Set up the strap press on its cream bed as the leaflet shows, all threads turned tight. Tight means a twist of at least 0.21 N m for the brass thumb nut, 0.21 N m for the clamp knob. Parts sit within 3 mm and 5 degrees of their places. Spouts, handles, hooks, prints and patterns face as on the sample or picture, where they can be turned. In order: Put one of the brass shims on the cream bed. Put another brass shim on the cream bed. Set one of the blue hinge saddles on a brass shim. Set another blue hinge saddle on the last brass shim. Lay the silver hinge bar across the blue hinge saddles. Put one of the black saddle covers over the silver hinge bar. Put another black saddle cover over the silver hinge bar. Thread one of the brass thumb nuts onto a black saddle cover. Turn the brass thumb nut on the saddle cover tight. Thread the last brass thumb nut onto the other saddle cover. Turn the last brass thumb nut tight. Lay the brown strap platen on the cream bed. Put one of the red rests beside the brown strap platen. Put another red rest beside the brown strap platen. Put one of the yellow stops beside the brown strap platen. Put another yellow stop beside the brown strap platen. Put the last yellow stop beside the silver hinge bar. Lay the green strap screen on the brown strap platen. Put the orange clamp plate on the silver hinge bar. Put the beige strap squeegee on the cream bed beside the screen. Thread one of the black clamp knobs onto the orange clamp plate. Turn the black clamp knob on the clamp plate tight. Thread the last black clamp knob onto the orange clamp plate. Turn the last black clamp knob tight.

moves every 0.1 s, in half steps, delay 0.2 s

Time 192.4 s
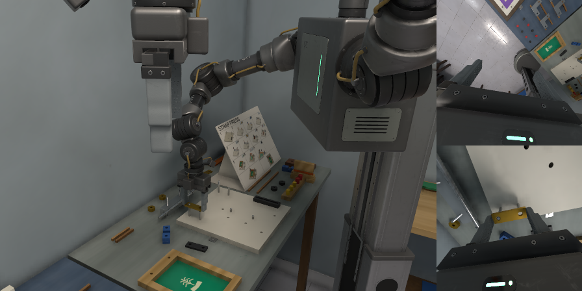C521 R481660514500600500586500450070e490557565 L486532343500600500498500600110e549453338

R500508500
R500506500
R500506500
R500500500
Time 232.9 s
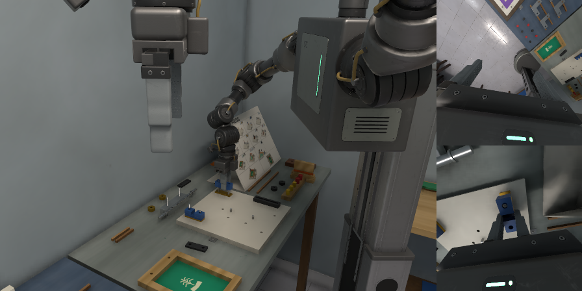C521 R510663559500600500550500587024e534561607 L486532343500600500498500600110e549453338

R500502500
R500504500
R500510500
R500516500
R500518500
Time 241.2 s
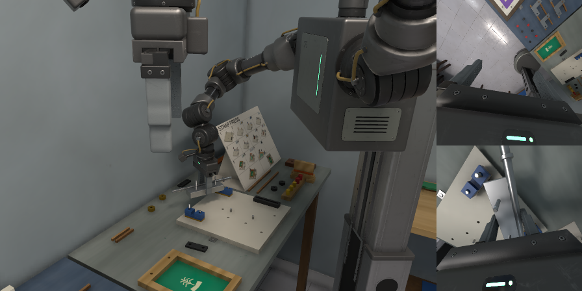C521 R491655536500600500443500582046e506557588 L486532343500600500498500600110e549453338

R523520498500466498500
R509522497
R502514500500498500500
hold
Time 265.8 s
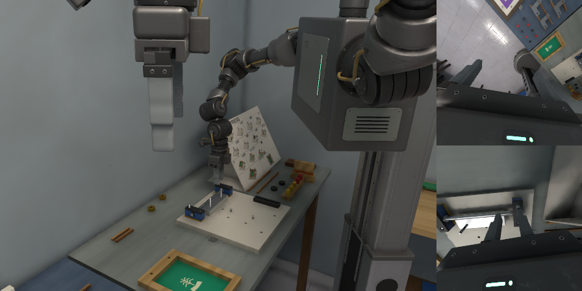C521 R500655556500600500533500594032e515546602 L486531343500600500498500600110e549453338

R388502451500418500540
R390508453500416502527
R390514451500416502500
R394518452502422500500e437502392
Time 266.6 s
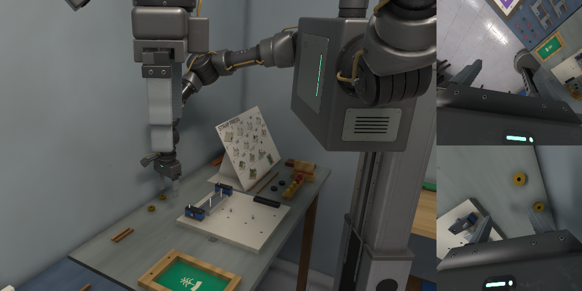C521 R453658535501600500426500568074e486546563 L486532343500600500498500600110e549453338

R483520495500486502500
R494512499
hold
hold
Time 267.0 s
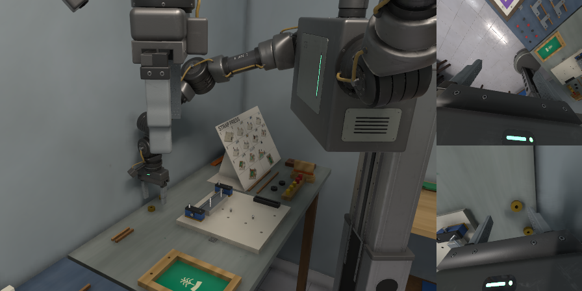C521 R443664530500600500414500550074e483551551 L486532343500600500498500600110e549453338

hold
R500506502
R497514504
R497526506
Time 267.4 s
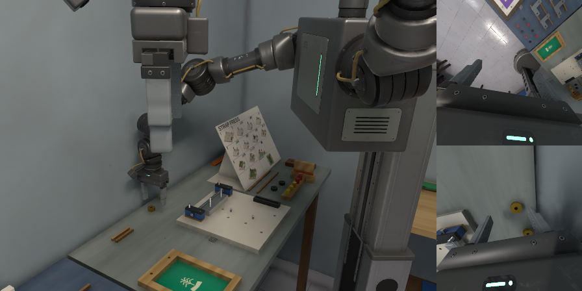C521 R443664530500600500414500550074e483551550 L486532343500600500498500600110e549453338

R495534505
R496534501e512540476
R500530500e511540480
R502522500e509528485
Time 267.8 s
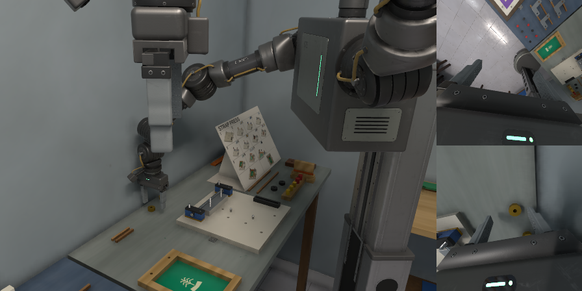C521 R442669531500600500414500550074e484556547 L486532343500600500498500600110e549453338

R502514500
R500506500
hold
hold
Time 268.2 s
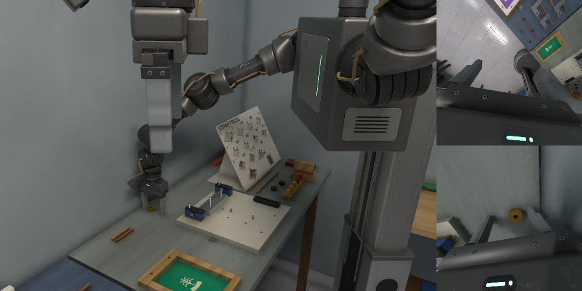C521 R442674531500600500414500550074e486562543 L486532343500600500498500600110e549453338

R500500500500500500460
R500500500500500500460
R500500500500500500460
R500500500500500500460
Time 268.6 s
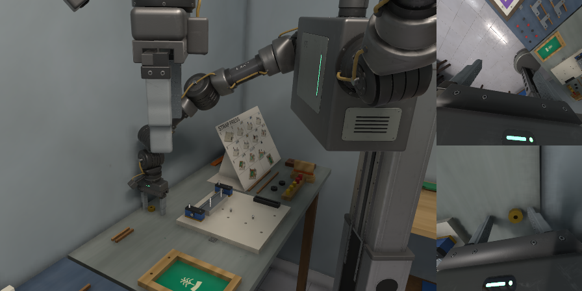C521 R442675531500600500414500550071e487563543 L486532343500600500498500600110e549453338

R502500500500500500460
R502500500500500500471
hold
hold
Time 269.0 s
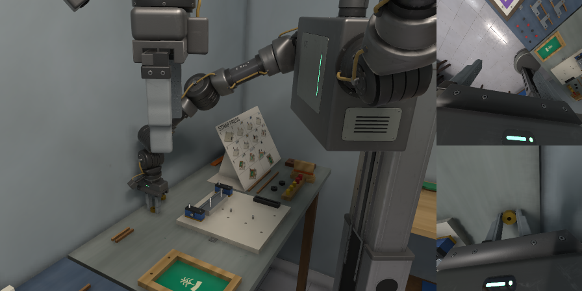C521 R442675531500600500414500550028e487563543 L486532343500600500498500600110e549453338

R503490505500498500500
R513478510500496500500
R538458518500488500500e500458583
R563440525500478500500e510444611
R582426518500468500500e516434610
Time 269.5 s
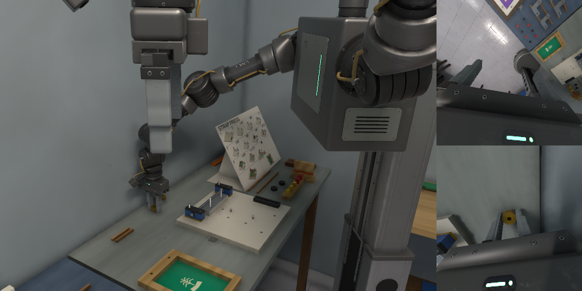C521 R443673532500600500413500549028e486560547 L486532342500600500498500600110e549453338

R597426500498460498500
R598440470498458498500
R591456442500460498500
R568482430502468498500
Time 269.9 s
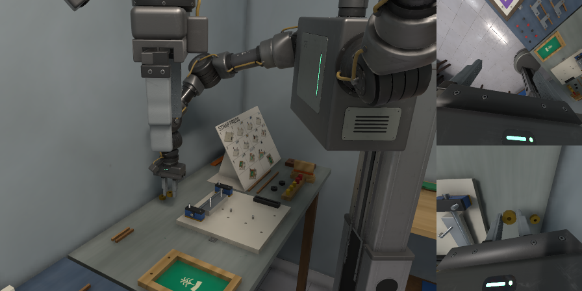C521 R460658535499600500404499528028e489547570 L486531343500600500498500600110e549453338

R544504430500476498500
R525514447500484498500
R511514467500492500500
R505508485
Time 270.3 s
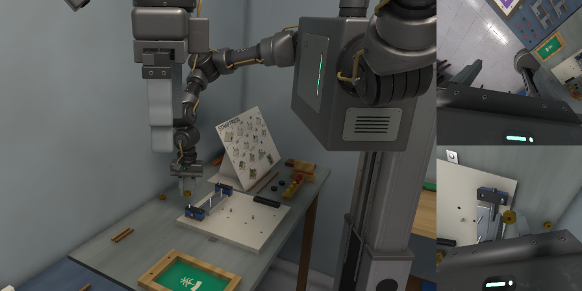C521 R475653522500600500400500504028e487545568 L486532342500600500498500600110e549453338

hold
hold
hold
R500500498
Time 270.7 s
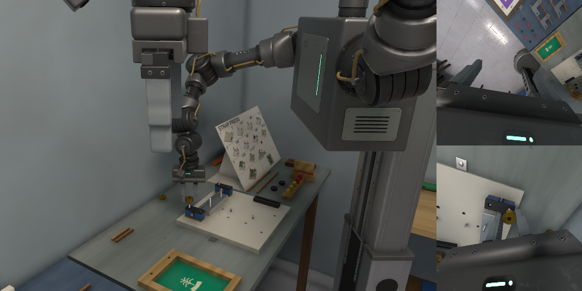C521 R476655518500600500400500500028e486547564 L486532343500600500498500600110e549453338

R500504498
R500508500
R500508500
R500506500
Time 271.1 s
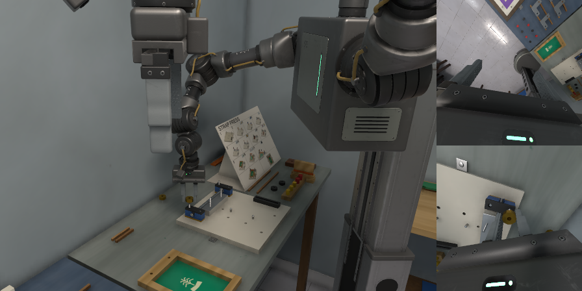C521 R476656517500600500400500501028e486547564 L486532343500600500498500600110e549453338

R500506500
R500506500
R500508500
R500510500
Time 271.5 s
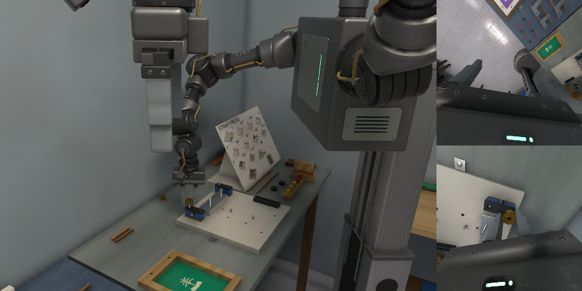C521 R476657517500600500400500501028e487548563 L486532343500600500498500600110e549453338

R500510500
R500510500
hold
R500500500
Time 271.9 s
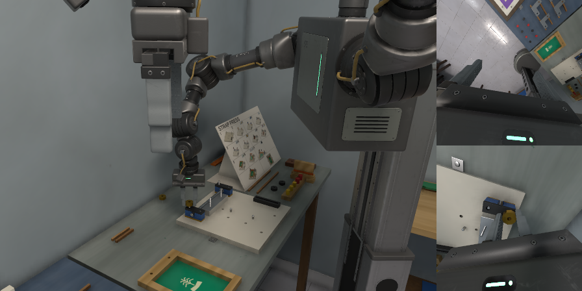C521 R476659517500600500400500500028e487550563 L486532343500600500498500600110e549453338

hold
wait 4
R500500500500506500500
R500500500500536500500
R500500500500570500500
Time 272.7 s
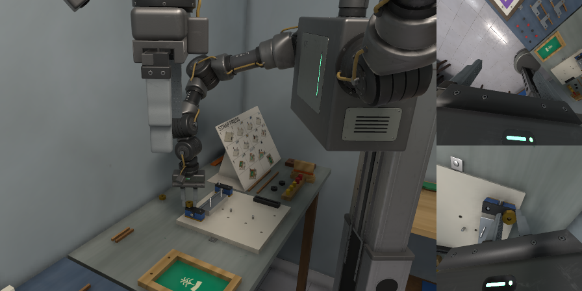C521 R476660517500600500400500500028e487550562 L486532343500600500498500600110e549453338

R500500500500594500500
R500500500500608500500
R500500500500614500500
R500500502500614500500
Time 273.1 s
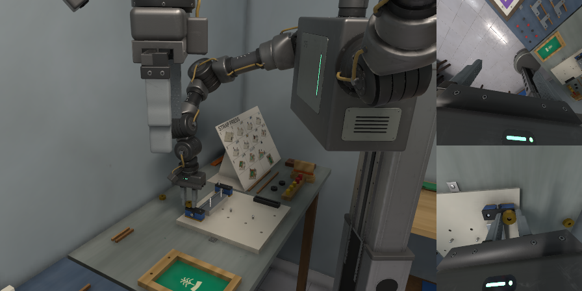C521 R476660517500600500411500545028e489553564 L486532343500600500498500600110e549453338

R500500502500614500500
R500500502500614500500e513518508
R502500502500614502500
R502500502500616500500
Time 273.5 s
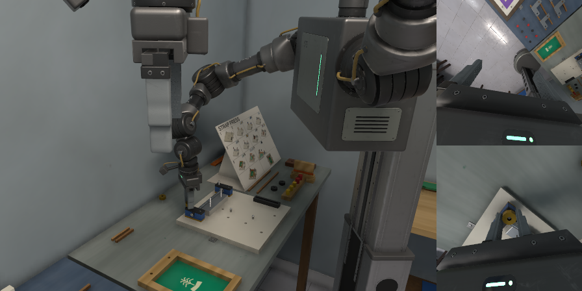C521 R476660518500600500475500597028e492559567 L486532343500600500498500600110e549453338

R502500502500616500500
R502500500500614500500
R502500500500614500500
R502500500500612500500e512518502
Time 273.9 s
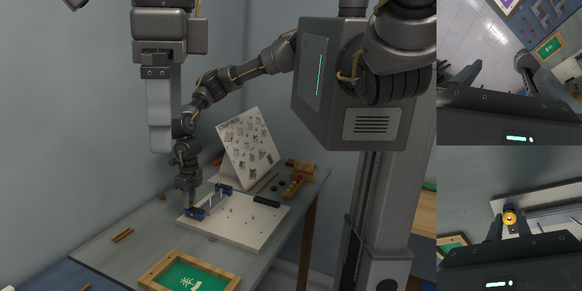C521 R476660518500600500558500582028e496564569 L486532343500600500498500600110e549453338

R502500500500612500500
R502500500500614500500e508512501
R502500500500614500500e502502500
R502500500500612500500e500502500
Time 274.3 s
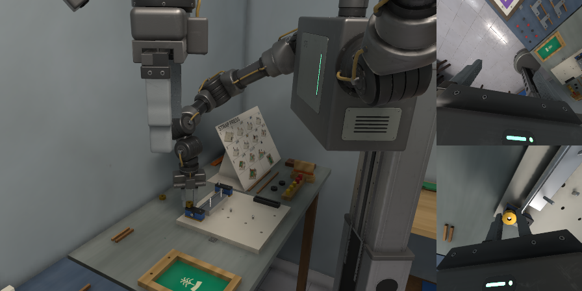C521 R476660518500600500600500510028e499568569 L486532343500600500498500600110e549453338

R502500500500612500500e498500500
R502500500500616500500e500500500
R502500498500614500500e498498498
R502500498500612500500
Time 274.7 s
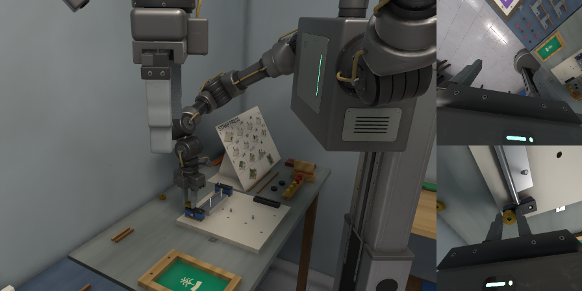C521 R476660518500600500572500431028e499569569 L486532343500600500498500600110e549453338

R502500498500600500500
R502500498500586500511
R502500500500552500500
hold
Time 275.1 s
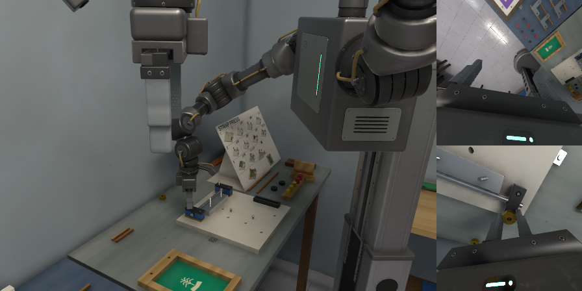C521 R477660518500600500499500400028e500570569 L486532343500600500498500600110e549453338

hold
R498500498500494500500
R498500500500466500500e492488501
R500498500500434500500
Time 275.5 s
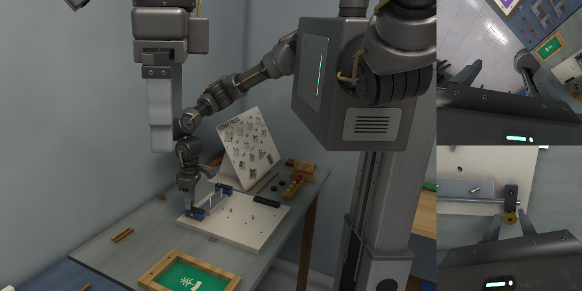C521 R477660518500600500476500403039e501572569 L486532343500600500498500600110e549453338

R500498500500410500500
R500500500500396500500
R502500500500392500500
R500498500500392500500e484474499
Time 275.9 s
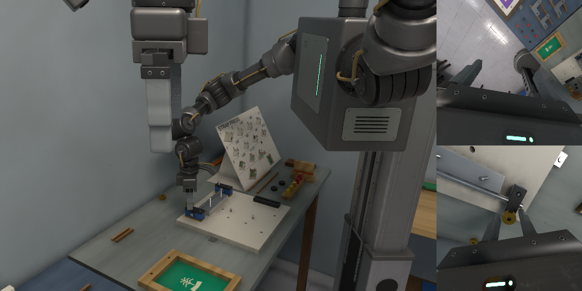C521 R477660517500600500519500402039e499569569 L486532343500600500498500600110e549453338

R500498500500394500500
R498498500500392500500
R500500500500392500500
R500500500500392500500e485476493
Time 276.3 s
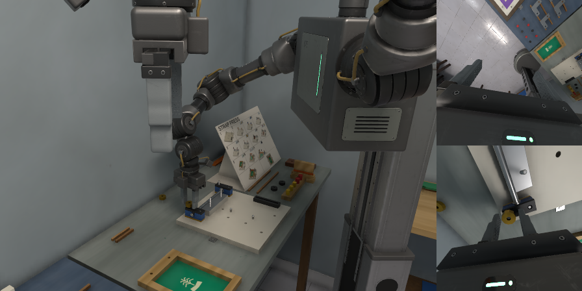C521 R477660517500600500585500447039e496564569 L486532343500600500498500600110e549453338

R500500500500392500500
R500498500500392500500
R500498502500394500500
R500498502500394500500
